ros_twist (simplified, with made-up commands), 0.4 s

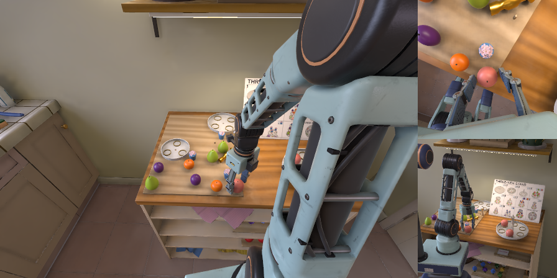R 360 -44 50, 0 0 -100, 53 -85 0, 65. Base. Camera 2 122 621, 73 -11 -67, -15 -99 0

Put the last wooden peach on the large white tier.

twist: {linear: {x: 0.000, y: 0.000, z: -0.001}, angular: {x: 0.00, y: 0.00, z: 0.02}}
gripper: {position: 0.043}
cmd_vel: {linear: {x: 0.000, y: 0.000}, angular: {z: 0.000}}
